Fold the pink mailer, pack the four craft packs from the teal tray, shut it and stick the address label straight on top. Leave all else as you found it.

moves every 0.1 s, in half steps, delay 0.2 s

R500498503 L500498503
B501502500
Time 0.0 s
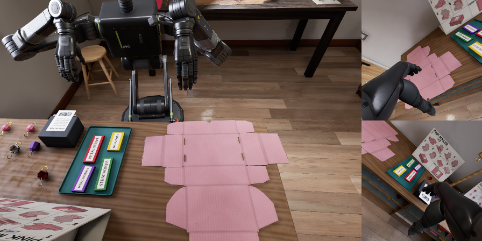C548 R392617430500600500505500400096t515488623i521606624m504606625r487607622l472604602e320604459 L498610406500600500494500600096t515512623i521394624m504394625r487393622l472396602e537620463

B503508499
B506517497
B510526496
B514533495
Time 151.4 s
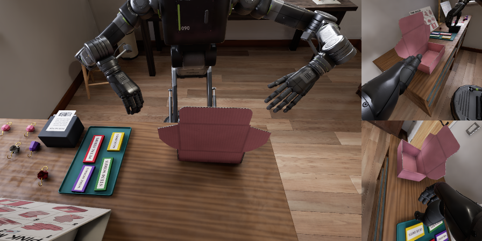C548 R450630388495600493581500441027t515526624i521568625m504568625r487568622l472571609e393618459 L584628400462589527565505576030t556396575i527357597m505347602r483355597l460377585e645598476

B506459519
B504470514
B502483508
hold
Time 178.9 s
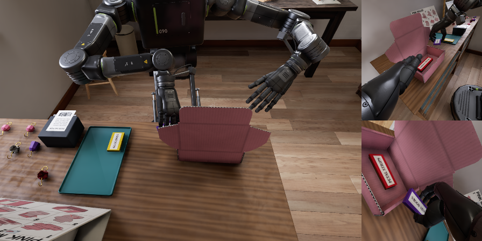C548 R490638372476597490532498405038t515521624i522575625m504572625r487567621l473569609e414596404 L569628402460588524559504581030t556396575i527357597m505347602r483355597l460377585e620598483

R621506484500532500500e657470516
R606504484499526499500e637460524
R560498490499514499500e579474519
R518498496499504499500
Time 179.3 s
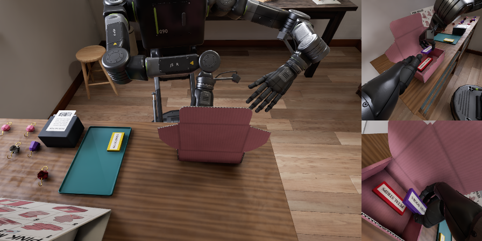C548 R516639370473596498501498400038t515521624i522575625m504572625r487567621l473569609e449594403 L569628402460588524559504581030t556396575i527357597m505347602r483355597l460377585e620598483

hold
hold
hold
hold
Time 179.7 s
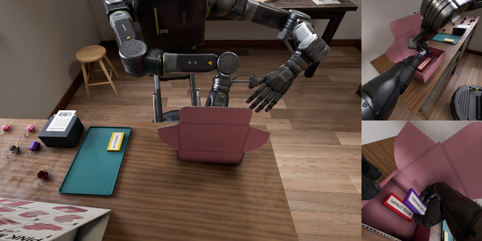C548 R524639369473596499494497400038t515521624i522575625m504572625r487567621l473569609e459591406 L569628402460588524559505581030t556396575i527357597m505347602r483355597l460377585e620598483

R500530503
R499564501
R497580500
R497574500
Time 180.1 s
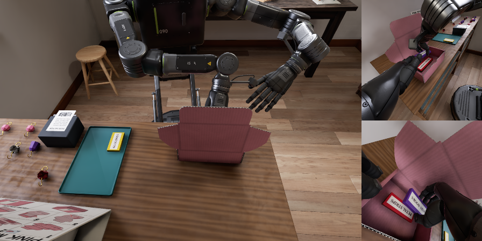C548 R524642369474596499494497400038t515521624i522575625m504572625r487567621l473569609e459592406 L569628402460588524559505581030t556396575i527357597m505347602r483355597l460377585e620598483

R497552503
R497530503t500515497i499489498m501496499
Rt500505499i500496499m500499500
R497506503t500499500i500501500m500501500l500501500
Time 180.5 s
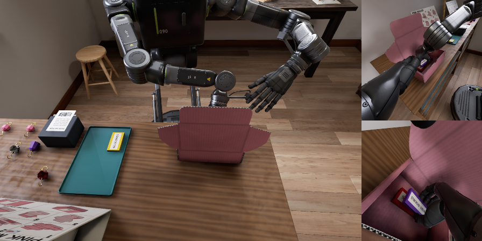C548 R524657368474596499494498400038t515521624i522575626m504572625r487567621l473569609e460600409 L569628401460588524559505581030t556396575i527357597m505347602r483355597l460377585e620598483

Rt500499500i500501500r500502500l500502500
Rt500499500i500502500m500503501r500503500l500503500
Rt500498500i500502500m500504501r500503500l500503500
Rt500495500i500505500m500508501r500507500l500507500
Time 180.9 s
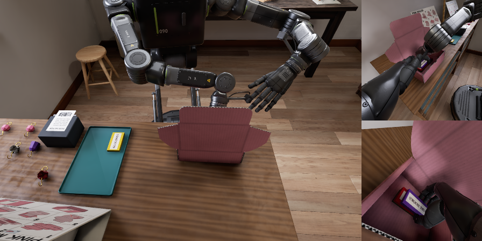C548 R524658368474596498494497400041t515518624i522576625m503572624r487567621l473570609e461601409 L569628402460588524559505581030t556396575i527357597m505347602r483355597l460377585e620598483

Rt500494500m501508500r500512500l500509500
Rt500496500m501505500l500508500
Rm500501500l500506500
hold
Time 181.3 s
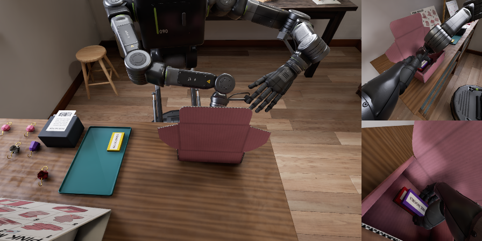C548 R524659368474596499494497400052t515514624i522580626m504580625r487576621l473578610e460601409 L569628401460588524559505581030t556396575i527357597m505347602r483355597l460377585e620598483

Ri499500500
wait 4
R496498501
hold
hold
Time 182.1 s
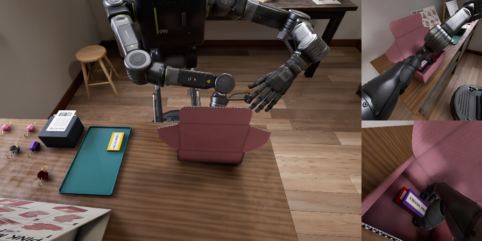C548 R524658368474596499494497400055t515512624i521581625m504581625r487581621l473584609e460601409 L569628402460588524559505581030t556396575i527357597m505347602r483355597l460377585e620598483

hold
R499436504e497462489
R491378508500498500500e486434477
R463368516499486499500e444426465
R427400525500470500500e398432460
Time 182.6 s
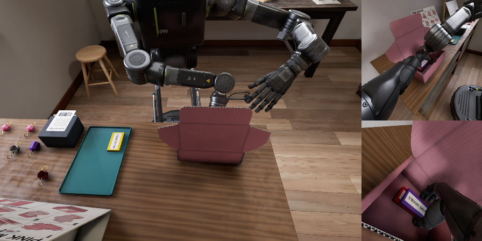C548 R524658369474596499494498400055t515512624i521581625m504581625r487581621l473584609e460599408 L569628402460588524559505581030t556396575i527357597m505347602r483355597l460377585e620598483

R393438530500456500500e356450466
R373472536501446501500e329474484
R362492533503438500500e310494508
R355498525503430500500e291506537
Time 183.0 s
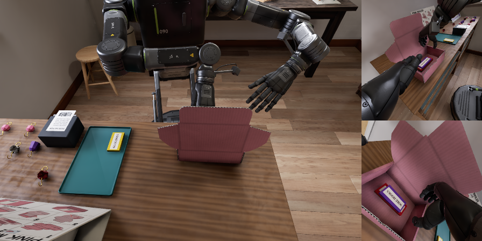C548 R511633373475597493513496401054t515512624i521581625m504581625r487581621l473584609e440585400 L569628402460588524559505581030t556396575i527357597m505347602r483355597l460377585e620598483

R361504514501426501500e298504564
R368508505500426500500e310492588
R377514499503430500500
R387516498506436497500
